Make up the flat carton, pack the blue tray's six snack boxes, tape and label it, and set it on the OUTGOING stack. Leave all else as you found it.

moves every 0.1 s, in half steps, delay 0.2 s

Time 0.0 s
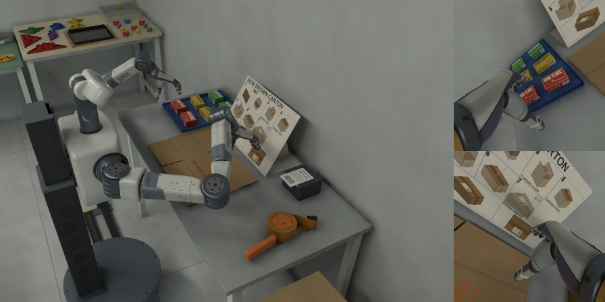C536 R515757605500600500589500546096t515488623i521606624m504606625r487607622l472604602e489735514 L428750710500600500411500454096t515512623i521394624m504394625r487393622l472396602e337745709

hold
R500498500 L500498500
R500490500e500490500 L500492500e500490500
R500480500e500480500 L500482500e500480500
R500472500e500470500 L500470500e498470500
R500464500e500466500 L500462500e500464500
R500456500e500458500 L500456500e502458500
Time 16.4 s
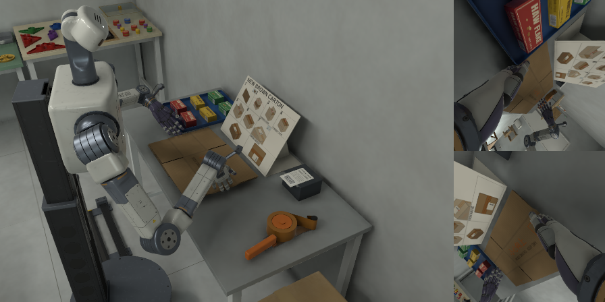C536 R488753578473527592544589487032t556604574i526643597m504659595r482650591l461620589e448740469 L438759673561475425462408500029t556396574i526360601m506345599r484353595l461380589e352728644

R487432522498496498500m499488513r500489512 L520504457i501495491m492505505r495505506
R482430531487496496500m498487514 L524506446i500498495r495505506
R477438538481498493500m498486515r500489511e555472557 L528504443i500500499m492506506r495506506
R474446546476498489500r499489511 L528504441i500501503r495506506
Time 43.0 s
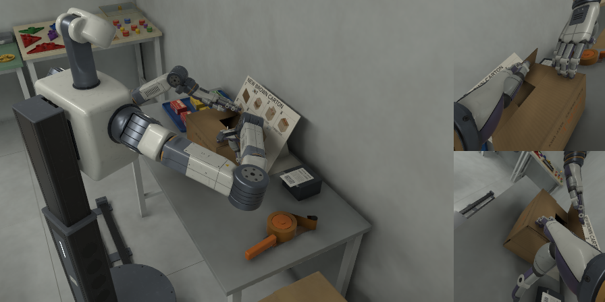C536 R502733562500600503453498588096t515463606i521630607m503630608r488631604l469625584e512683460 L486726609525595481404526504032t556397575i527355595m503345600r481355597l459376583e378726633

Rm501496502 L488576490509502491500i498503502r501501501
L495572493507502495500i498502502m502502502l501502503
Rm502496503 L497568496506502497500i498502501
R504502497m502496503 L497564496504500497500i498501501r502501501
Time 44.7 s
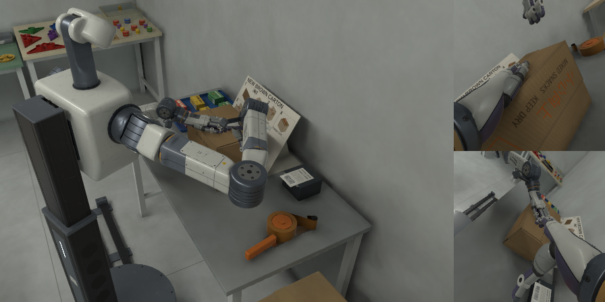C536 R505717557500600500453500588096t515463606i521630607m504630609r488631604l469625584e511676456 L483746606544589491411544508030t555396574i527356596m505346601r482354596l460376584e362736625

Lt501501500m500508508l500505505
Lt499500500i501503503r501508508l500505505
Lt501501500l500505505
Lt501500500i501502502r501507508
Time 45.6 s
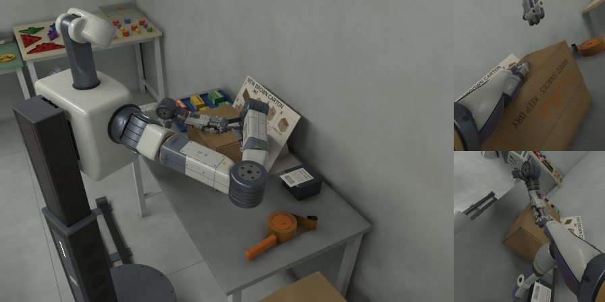C536 R505717557500600500453500588096t515465609i522628610m504629610r488627606l469624584e511677456 L483746606544589491411545508030t554396574i527356596m505346602r482355597l460377585e362736625

Rt501514507i501486507m501485509r503447455l507433465 Lt501500500
Rt500508503i500491504r502483466l505468459 Lt501500500r502508509
Ri500496502 Lt501500500m500507507l500506506
hold
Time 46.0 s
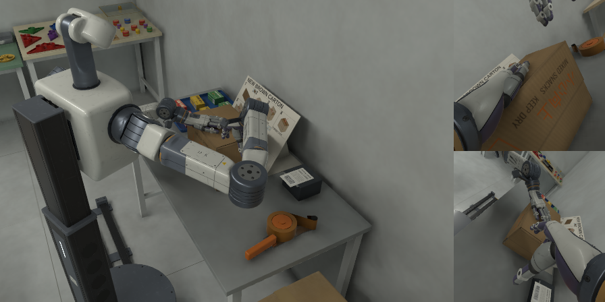C536 R505717557500600500453500588096t516487623i524607623m506607625r490540571l478539569e511677456 L483746606544589491411545508030t555396574i527356596m504347602r482355597l460378585e362736625

Rr500500498l501500498 Lr502507508
Rl501500498 Lt501500500i500503504
R519516503501506496500t499514501i500490501m500489500l500500497 Lr501508508
R553548502510518484500t499517501i500488501m500487500 Lr502510510l500506506
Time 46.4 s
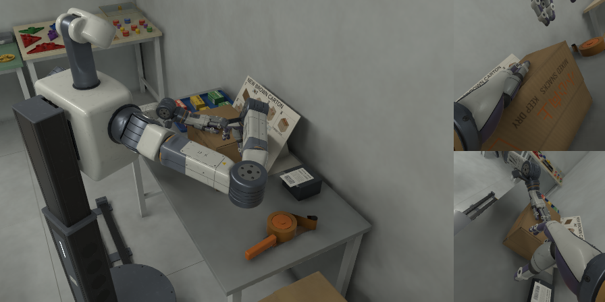C536 R505717557500600500453500588096t516488623i524606624m506607625r490540567l479539562e511677456 L483746606544589491411545508030t556396575i527356596m504347602r482355598l460378586e362736625

R586576495517526475500i500487500m500487500 Lt499500500i500503503r502509509
R599586483520526469500t500512500i500488500m500487500 Lr501507507
R601586471517524465500i500487500m500488500 Lt499500500m500506506
R597586457515520461500t500508500i500487500m500488500 Li500503503r501506506
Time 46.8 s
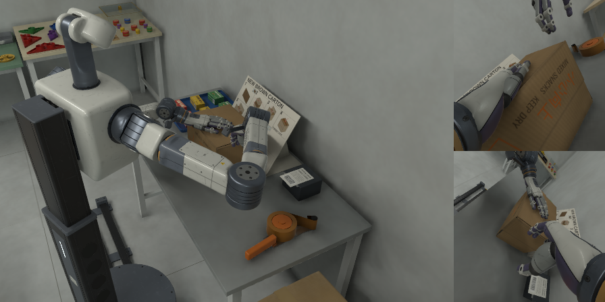C536 R517727556513599507464498593073t515505624i524592625m506592625r490540566l478539560e508674451 L483746606545589491411545508030t556396574i527357597m504347602r482355598l460378586e362736625

R591582444515514461500t500506500i500495500m500495500 Lt499499500r501507507
R583578431512508460500i500496500m500495500 Lt501500500l500505506
R574576414508502458500t501500500i500499500m500499500 Lt499499500
R554570401506490459500t501510499i499493499m500494499r500500499l501501498 Lt499500500l500505505
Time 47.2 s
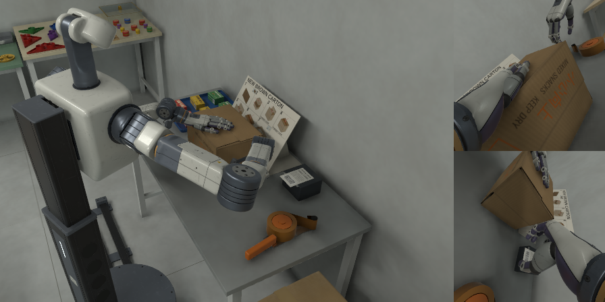C536 R537744547539591514476496597051t515514624i524579625m506580625r490540566l478539560e504668445 L483746606544589491411545508029t556396574i527357597m504347602r482355598l460378586e362736625

R534562388504482461500t500502500i500498500m500499500r501500500l501500500 Lt500500499l500505506
R506550380503474467500t500513498i500494499m500494499r500500498l500500498e479460481 Lt500499500
R482538379504468473500t499497501i500503501m500501501r500500501l500500501 Lm500505506l500504505
R454528381504462483500 Li500503504l500505505
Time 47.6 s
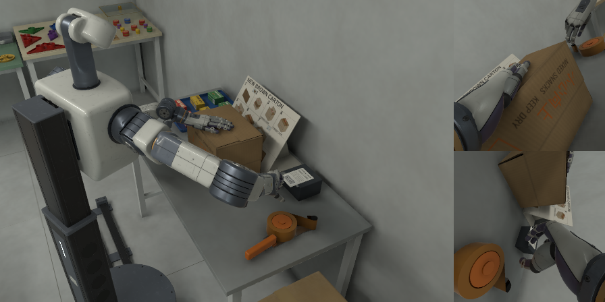C536 R546757526561576522467499595041t515520624i523575625m506576625r490540566l479539559e500660441 L483746606545589491411545508030t557397574i527356596m504347602r482355597l460377586e362736625

R439518386504462489500t500493501 Lr502507507l500505504
R425510392505462495500 Ll500508507
R430502409506466499500 Lm500505505l500505504
R458500448 Li500503503
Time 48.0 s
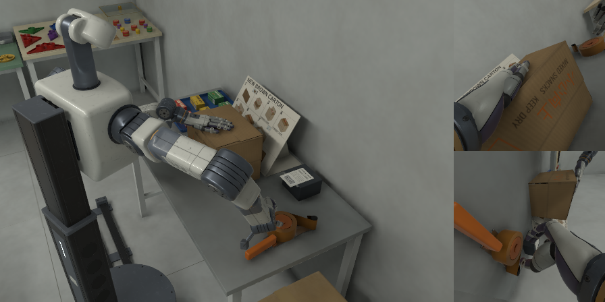C536 R536761502562567540444502583045t515517625i523577626m506577625r490540566l479539560e497652440 L483746606544589491411545508030t555396574i527356597m504346602r482355597l460378586e362736625

R490502485500494502500
Ll500504505
Lt500500501m500506506l500504504
Ll500504505
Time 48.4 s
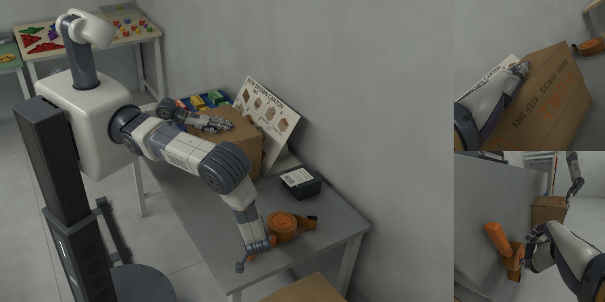C536 R528761492556567549434500575046t515516625i523577626m506577625r490540566l479539560e497650440 L483746606544589491411545508030t555396574i527356597m504346602r483355597l460378585e362736625

hold
R503512504 Lt501501500l500505506
R501542504500506500500 Lt501500500l500505505
R501570504500510500500 Lr501508508
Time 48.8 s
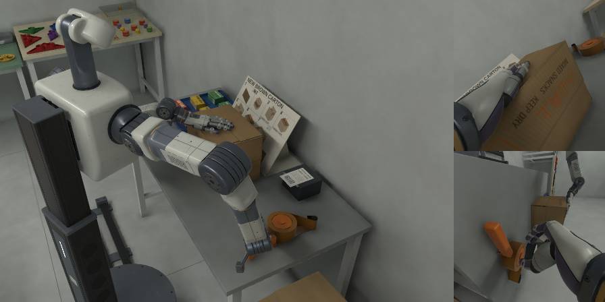C536 R528761493556567549435500576046t515516625i523577626m506577625r490540566l479539560e497650440 L483746606544589491411545508030t555396575i527356597m505347601r483355597l460377585e362736625

R500576502500508500500
R500566502500504500500 Lt499500500i500503504m499506507
R500556502
R502544502 Lr501508509
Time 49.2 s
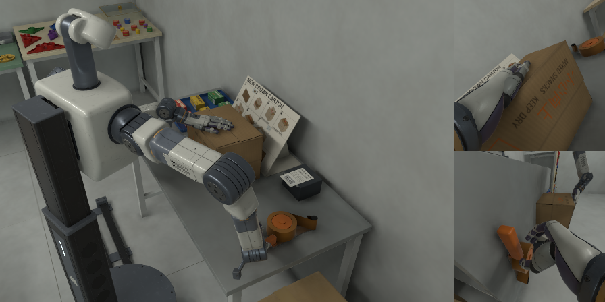C536 R527775493559566546438500579046t515516625i523577626m506577625r490540566l479539560e500662441 L483746606544589491411545508030t556396575i527356597m504347602r482355597l460377585e362736625

R502528502 Lt499499500i500502502
Lt501500500
Lt499499500
Rt500507500i500494500m500495500 Lt500499500i500503503r501507508
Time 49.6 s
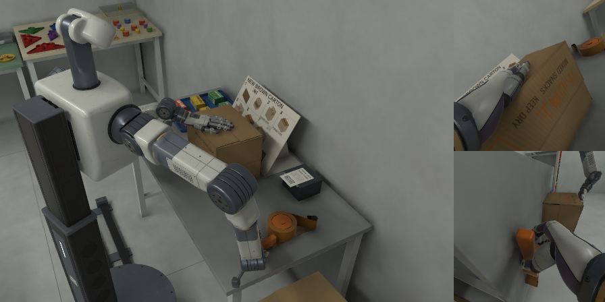C536 R527781493559566546439500579046t515516625i523577626m506577625r490540566l479539560e501668442 L483746606544589491411545508030t555396575i527356597m504346602r482355597l460377585e362736625

hold
Ri500494500m500495500 Lt501500500i500504504r502508508l500504505
Rt500505500i500493500m500495500 Lt501500500m500506506r502510510
Rt500504500i500493500m500495500 Lr502510509
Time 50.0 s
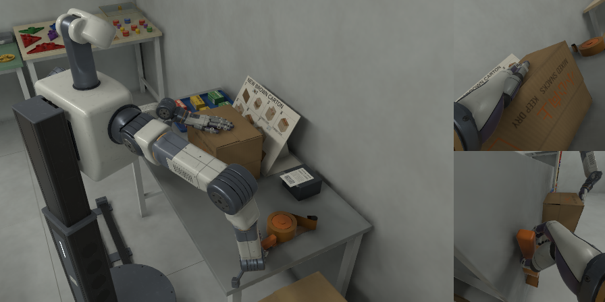C536 R527781493559566546439500579035t515522625i523572626m506573625r490540566l479539560e501668442 L483746606544589491411545508029t555396574i527356596m504346602r482355597l460377585e362736625

Rt500504500i500493500m500495500 Lt501501500r501507507l500503504
Rt500505500i500493500m500495500 Lm500506506r501508507l500504504
Rt500505500i500493500m500495500 Lt499500500l500504504
Rt500500499i500493500m500495500 Li501503503
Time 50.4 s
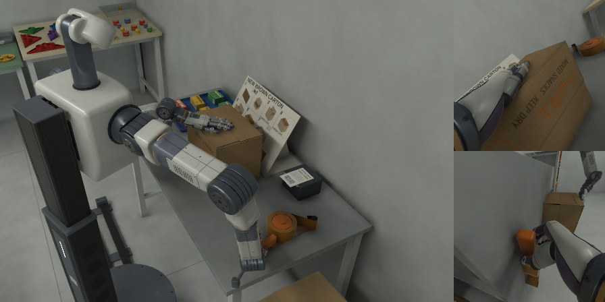C536 R527781493559566546439500579023t515527625i523563626m506566626r490540566l479539560e501668442 L483746606544589491411545508030t556396574i527357597m504347602r482355597l460377586e362736625

Ri500498499m500495500 Lr501509509
Rm500495500 Li500503503
Rt500501500m500494500 L498532500496502515500i500503504l500503503
Rt501511498i499492498m500495498r500500499l500500499 Ll500503502
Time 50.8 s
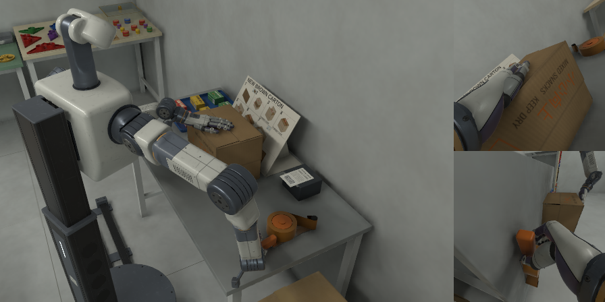C536 R527781493559566546439500579020t515525624i524560626m506561626r490540566l479539560e501668442 L483746606544589492411545508029t555396574i527357597m504347602r482356598l460378586e363736625

Rt503528491i498484495m499488493r500500497l500500497 Li500503503l500503502
Rt505542481i496478491m499482489l501500497 Li500503503r501508508l500503501
Rt505543479i496478490m499481489r500500497 Li500502502l499502501
Rt505544479i495477490m499480489r500500497l501501497 Lm500505506l499502500
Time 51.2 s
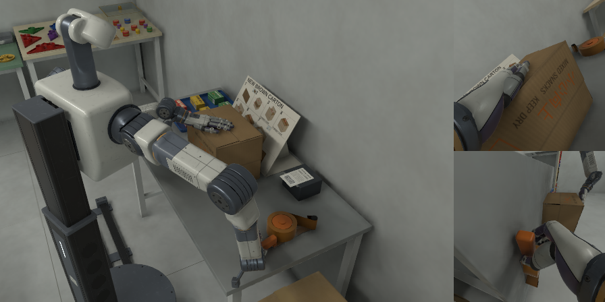C536 R527781493559566546439500579016t515527624i524558626m506558625r490540564l478539558e501668442 L483746606545589491411545509029t555396574i527357598m504347602r482356598l460378587e362736625

Ri497476489 Lt501500500m500505506l500503501
R502500502500502500500r500500497 Lr502508509l500501500
Rr500500497l500500498 Lt499500500l500499499
Lt499500500l500502502
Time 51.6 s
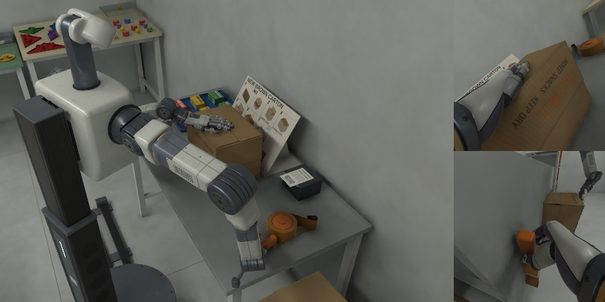C536 R527781493559567546439500579015t515528624i524558626m505558625r490540561l479540555e501668442 L483746606544589491411545509030t556396574i527357597m504346602r482355597l460378584e362736625

Rr500501497l500500498 Lm500506506l500503503
Lt499499500l500503504
R502502500 Lr501509509
Rr500501499l500501499 Lt500500501m500506507
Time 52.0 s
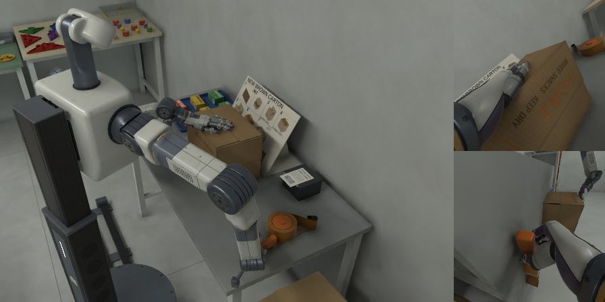C536 R527781493559567546439500579015t515528624i524558626m506558625r490541557l479540552e501668442 L483746606544589490411545508030t555396574i527356597m505346601r483354597l460377584e362736625

Lt501501500r501509510l500503504
Lt502501500
Rr499501499l500501499 Lt499500500r501510510l500502503
Lt499500500m499506507r501511511l500503503
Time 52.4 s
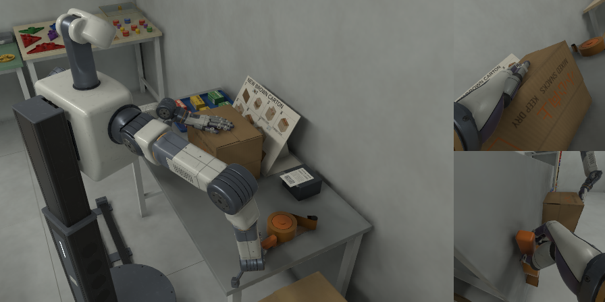C536 R527781493559566546439500579015t515528624i524558626m505558625r490541557l478541552e501668442 L483746606544589491411545508031t557397574i527356597m505346601r483354597l460377584e362736625

R502500500 Lt501500500m499506506l500504504
R505478503503500495500 Lt500499500m499505506r501509509
R509448507508500489500 Li500503504m499505505l500503504
R514426512512500486500 Lt499500500r501509509
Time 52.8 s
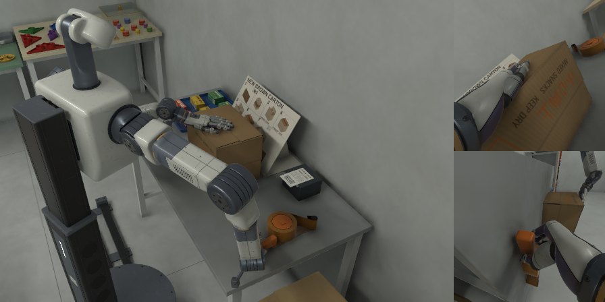C536 R528778493561565546439500579015t514528624i524557626m506559626r490542556l478542551e501667442 L483746606544589491411545508030t556396574i527356597m504346602r482355597l460377585e362736625

R518418515514500484500 Lt501501500r501510510
R525420519514500484500t509543479m499477486r500501500 Lt501501500m500507506
R530424522514500484500 Lt501500500i500504504
R534428525512500486500t513543478i495480490 Lt502500500m500507507
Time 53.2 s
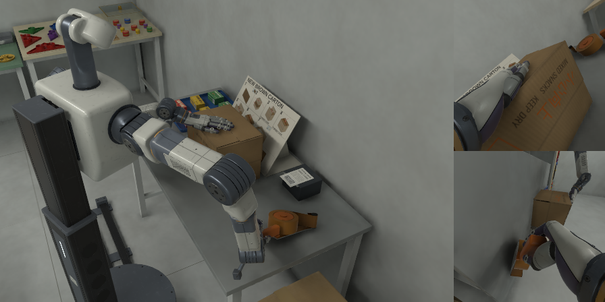C536 R531763496566555551439500579015t510528624i524555625m506560627r490542556l478542551e498656440 L483746606544589491411545508030t555396574i527356597m504346602r482355597l460377585e362736625

R537428529508500489500 Lt500500501i500503503m500508508
R526422523 Lt499500500l501504504
R514414512504500497500e468442491 Lt499500500
R507426505514500500500 Li500502502
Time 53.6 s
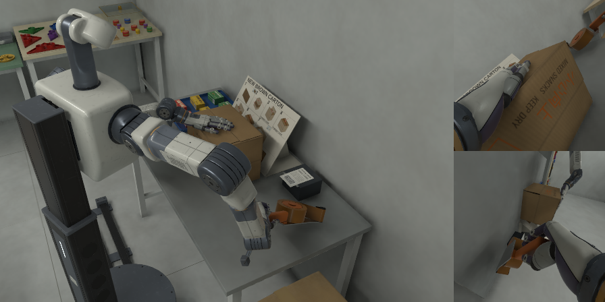C536 R537748500570548553439501580015t515528624i527556625m507560627r490543556l478542551e495647439 L483746606544589491411545508030t557397575i527357597m504347602r482355597l460377585e362736625

R508450503529504504500i492478489 Lt499500500m500508508
R515476504537506507500 Lt498499500
R523484507540506508500 Lt499499500
R526490510540504508500t506543479i494475488 Lt499499500m500508509
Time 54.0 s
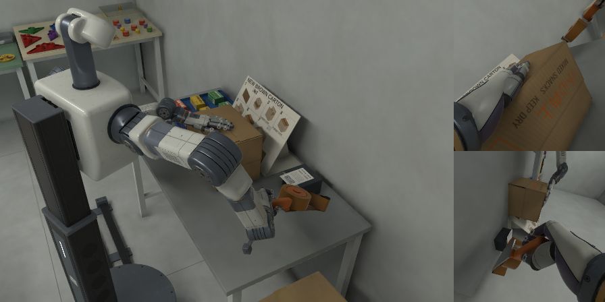C536 R538736501570542558442487580015t517528624i525558626m506559626r490543556l478542551e492643437 L483746606544589491411545509029t555396574i527357597m504347602r482355597l460378585e362736625

R530492512539502506500 Lt501500500
R535496515539500506500 Lt502501500m500507508
R539500518539500506500t500541480i496472487 Lt499500500m500506507
R546502524539498506500 Lt501501500
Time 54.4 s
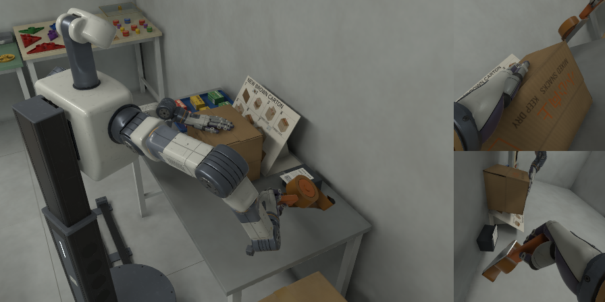C536 R544734503568530567445462574015t522529624i522560626m506557626r490543556l478542551e496653438 L483746606545589491411545508029t555396574i527357597m504347602r482355597l460378585e362736625

R552502525539494504500 Lt501500500
R561498531539490502500t498541480m499480488 Lt501500500
R566496539535486503500 Lm500507507
R574488548531478502500
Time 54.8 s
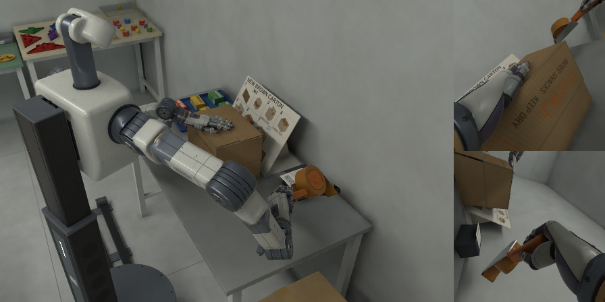C536 R554733508564515576444441559015t522529624i523560626m506557626r490543556l478542551e502669443 L483746606545589491411545509030t556396574i527357597m504347602r482355597l460378585e362736625

R575480554522472501500t497541480 Lt501500500
R569468557512468500500 Lm500506506
R557460554500466502500 Lt502501500l501503504
R539456545493466505500t496541480
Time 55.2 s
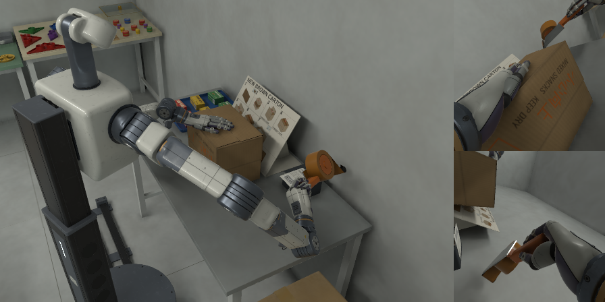C536 R568729519547504588436432537015t521529624i523560626m506557626r490543556l478542551e508685454 L483746606545589491411545508030t557397574i527357597m504347602r482355597l460378585e362736625

R526454539487468510500 Lt499500500
R511456531486472512500 Lt498499500
R497460523486474516500 Ll500503503
R486464516487476520500
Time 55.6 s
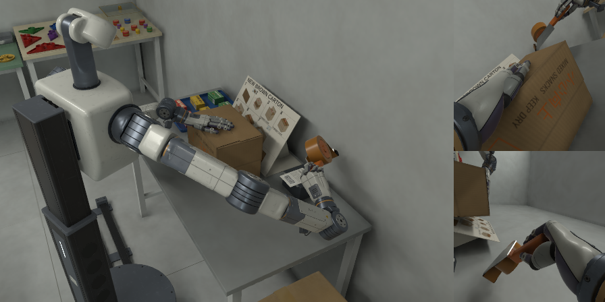C536 R572720527525515596434431528015t520529624i523560626m506557626r490543556l478542551e513687462 L483746606545589491411545508030t556396574i527356597m505347602r483355597l460377585e362736625

R479468511485476522500t495541480i496473487
R473470508486478526500 Li500503503
R466474505488480528500
R464476501490480530500
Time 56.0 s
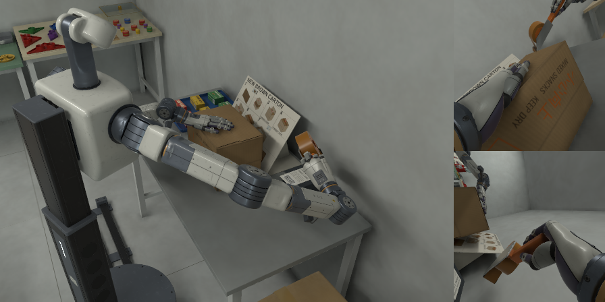C536 R567714530505529595441424526015t518528624i523559626m506558626r490543556l478542551e513682461 L483746606545589491411545508030t556396574i527356596m504347602r482355597l460377585e362736625

R461478498493480531500 Li500503504
R459480496493482533500 Lr501510509
R454482493493484533500 Lt500501500
R454484491495484533500
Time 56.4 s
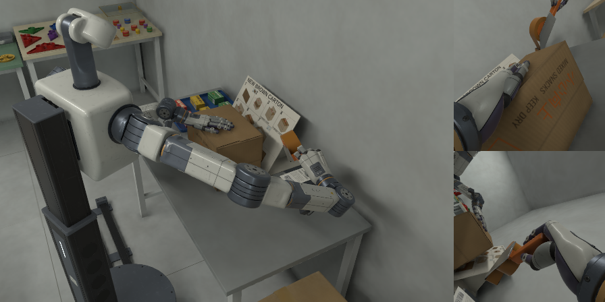C536 R558709529485536592456414526015t516528624i523559626m506558626r490543556l478542551e512678457 L483746606545589491411545508029t556396574i527356597m504347602r482355597l460377585e362736625

R452488489497482535500 Lr501511510
R452490489497482535500t498541480i496475488m499479487 Lt500500501r501510510
R454490489497484535500
R452490487497484535500 Lt498499500
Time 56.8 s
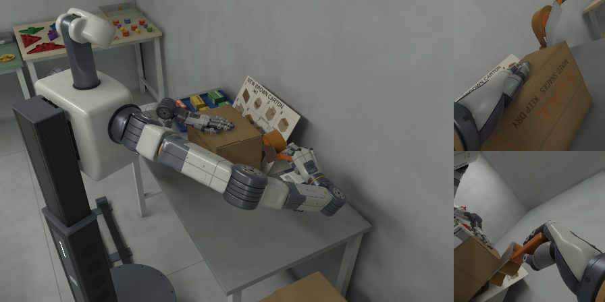C536 R545706526463534587476407527015t513528624i523557626m506559626r490543556l478542551e509675452 L483746606544589491411545509030t556397575i527357597m504347602r482355597l460377585e362736625

R449490485497484535500t503541481i496478489m498477486 Lt500499500i500503503r501511511
R464492491500488526500 Ll501503504
R485496496t509541481
hold
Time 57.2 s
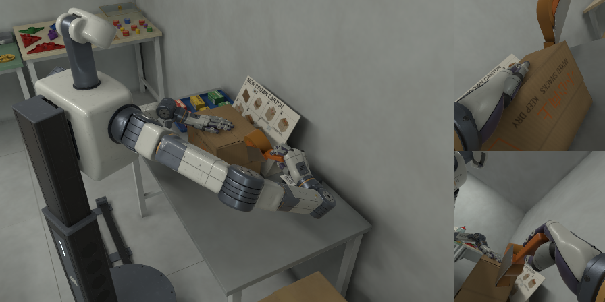C536 R536704524450528582492404528015t508528623i523555625m506560627r490543556l478542551e506672448 L483746606544589491411545508030t557397575i527357597m504347602r482355597l460377585e362736625

R504502501502500502500 Lt498499500l501504504
Rt510542481m498476485 Lt499499500l501504505
R499508504505500503500 Lr500510510l501504504
R486528512507502505500 Lm499506506l501503503
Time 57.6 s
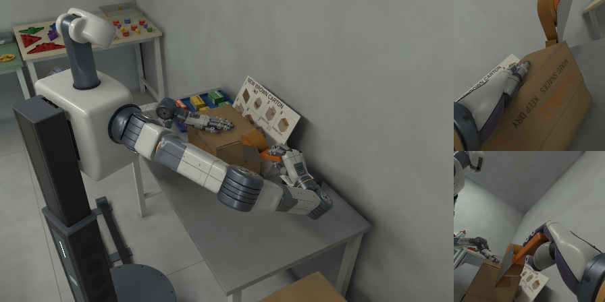C536 R536704523449528582493404528015t509528623i523556625m507560626r490543556l478542551e506672448 L483746606545589491411545508029t556396574i527357597m504347602r482355597l460377586e362736625

R473550522509506507500
R468560527511508506500t511542480 Lt501500500i499502502l500502502
R470552527511506504500 Lm500505506
R476532530509504505500 Lt499500500l500502501
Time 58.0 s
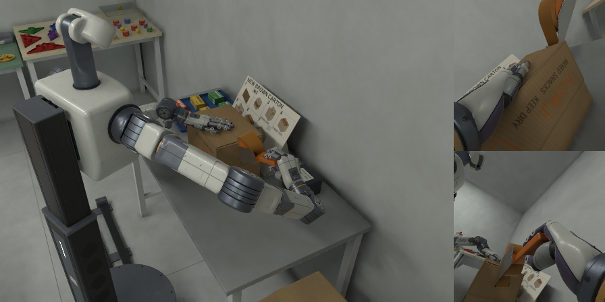C536 R531712527451522585497403524015t509528623i523556625m508560626r490543556l478542551e507675449 L483746606545589491411545509029t557396574i527357597m504347602r482356598l461378586e362736625

R482512531511502504500t511542480e508508515 Ll500502501
R490502526517502508500 Lm500505505l500502501
R496498517522500509500t512543480 Lm500504504r501509509l500502500
hold
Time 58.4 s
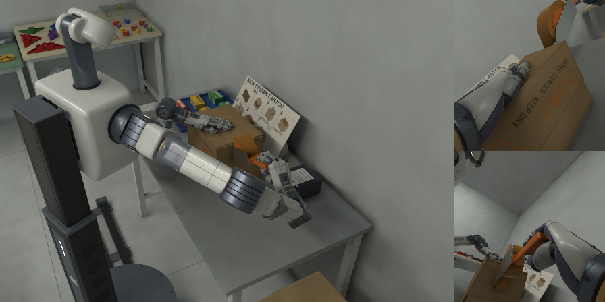C536 R527716531453516587500402518016t510525624i522555625m508558625r490543556l478542551e509678452 L483746606545589492411545509029t555396574i526357597m504347603r482356598l460378586e362736625

R498496514513498506500t513546479i497482491m497481487 Lt499499500i501502502m500505505l501502500
R496496515 Lm501505505
Lt499500500i501502503l501499499
Lm501505506r502510510l501502502
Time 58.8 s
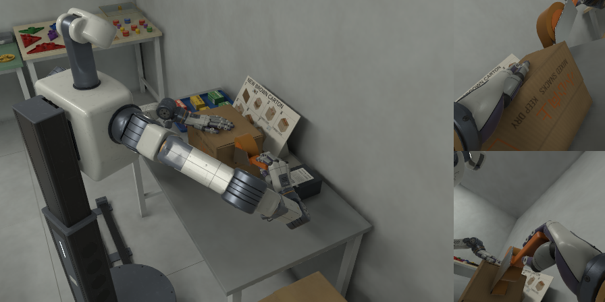C536 R527716532453513588501401515016t512523624i525553624m507556625r490543556l478542551e509679453 L483746606544589491411545508029t555396574i526356596m503346601r481355597l460378584e362736625

R496496511 Lt501500500m501505506l501502503
R498478510511498504500 Lt501500500r503510511
R498458510509498505500t512548479i494483492m498482489 Li501502502l501502504
R499442508 Lt500500501l501501501
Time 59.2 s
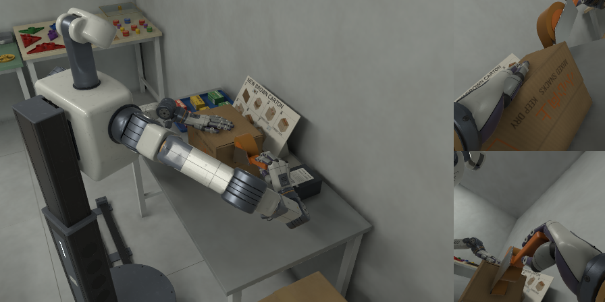C536 R527715532454514588501401516017t512523624i525553624m506556625r490543556l478542551e509678452 L483746606544589491411545508030t556396574i526356596m504346601r482354597l460377584e362736625

R499442508509498505500 Lm502506507r503511511l501502502
R501442508508498503500 Lt501501500i501503503r503512511l501503504
R501442508508498503500 Lt498499500i501503504m502506506l501501502
R496434515502498502500 Lt500500499m501506506r502510510l500502503
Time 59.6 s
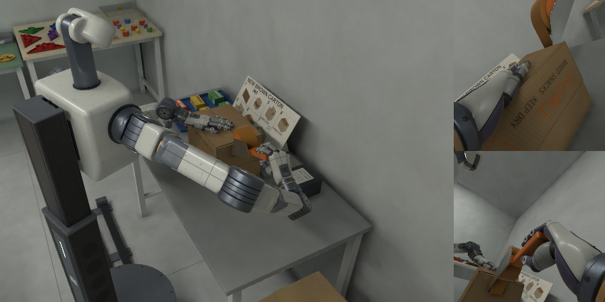C536 R527704532454515587500401517017t515523624i527554625m508556625r490543556l478542551e506672447 L483746606544589491411545508030t556396575i527356596m504346602r482354597l461377584e362736625

R492422525498498500500t510548478i493482491m497482488 Li501503504m501506506r502511510l500504504
R487410536493498497500 Li501504504
R482410545489498496500i493479489 Lt500500501i500505505r502511511
R481416561483500492500i496476488m500486491 Lt502501501r502511511l500504504
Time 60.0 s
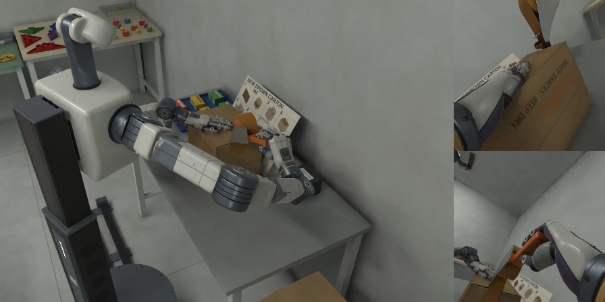C536 R525688537453523585497403524015t523525624i522557626m505552623r490543556l478542551e502666442 L483746607545589491411545508029t555396574i527357597m505347602r483355597l461377585e362736625

R475422578480500491500t498545479m500492495 Lt500500501i500502502l500503504
R471424593478500489500t494546479m501495498
R470428597476500489500 Ll500504504
R472430597476502489500t493546479 Lt501500500r502510511l499504504
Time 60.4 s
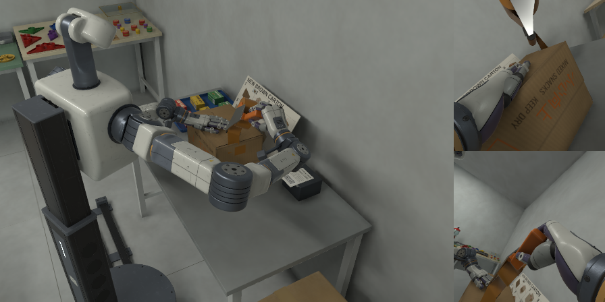C536 R520674551454538581491408538014t527525624i524557626m504549621r490543556l478542551e501664441 L483746606545589491411545508030t556396575i527357597m505347602r483355597l461377585e362736625

R472430595478502489500
R472428597478502489500t492546478m500492495 Lt501500499
R472430599478502489500e554504581 Lr502512511l500503504e509496505
R473432601478502489500 Li500502502r502513512
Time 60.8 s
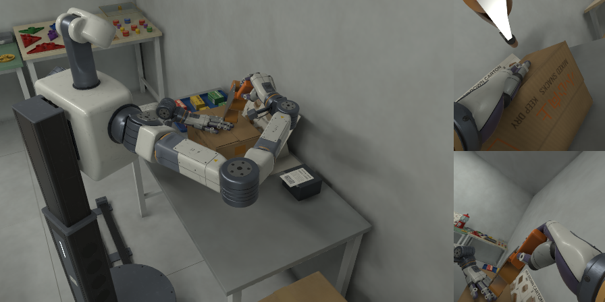C536 R513661570458556572483418554015t523525625i524557626m506553623r490543556l478542551e509668451 L483746606545589491411545508030t557397575i527357597m505347602r482355598l460377585e362736625

R469438604478502487500 Lt499500500m500505506r502512511
R463454607476502489500t500545479i494477489m497485492 Lt498499500r502510510l500504504
R460464611476504489500i494478489m497482490 Ll499505505
R458476613478504489500t508544479m498479489 Lm501505505l499504504
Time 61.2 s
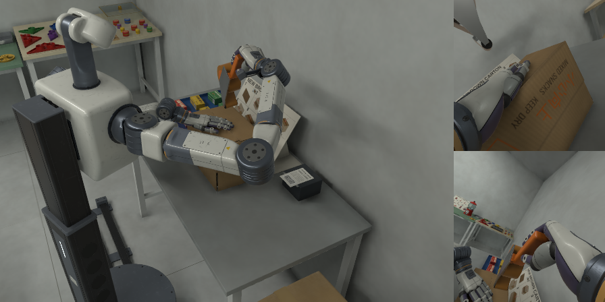C536 R505650590463571560476431568016t511527624i525555625m507559625r490543556l478542551e519664472 L483746606545589491411545508030t556396574i527356596m504347602r482355598l460377586e362736625

R456484614478502487500 Li500503503m501504504l499502502
R454490612478502489500 Lt500501501l500502502
R452492612478502489500 Lt501501501m501505505
R452492614478502489500t511545479i494480490 Lt500501501i500504504r502511510
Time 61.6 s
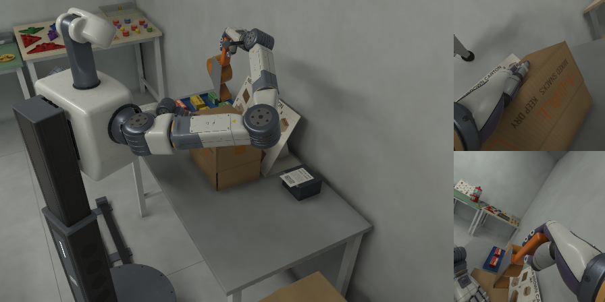C536 R495648612470584546471446579016t510526624i525555625m508559626r490543556l478542551e523651496 L483746606545589491411545508029t555396574i527356596m504346602r482355597l460377585e362736625

R454494614478502487500 Ll500503503
R454494614478502487500 Li500504505
R452496614478502487500t512545478m496479488 Lt500500499i500503504
R452504614478502489500 Lt499499499
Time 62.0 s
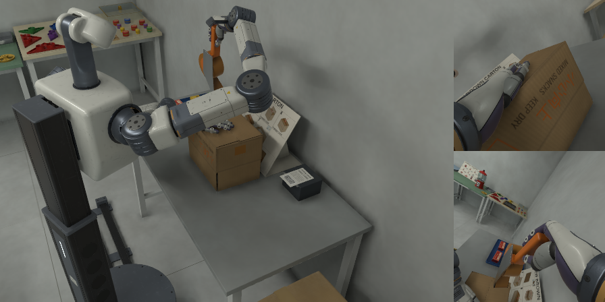C536 R484648637478593528467466588016t510527624i524555625m509559626r490543556l478542551e516639523 L483746606545589491411545508030t555396575i527357597m504347602r482355597l460377585e362736625

R454518614478502489500 Lt502500499
R459534607480502491500
R462548601482502490500t511545478i495478489 Lt501500500
R470552585487502492500 Lt499500500
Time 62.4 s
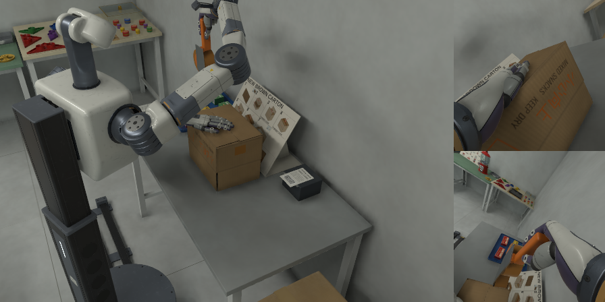C536 R475651656484598515465481592016t513526624i524556625m507559625r490543556l478542551e499633550 L483746606544589491411545508030t556396574i527357597m504347602r482355597l460377585e362736625

R476550572491502493500 Lr502511511
R483546561491502495500i496477488m498482490 Ll499503503
R489528538 Lt499499501
R496510515500500498500 Lt500500501
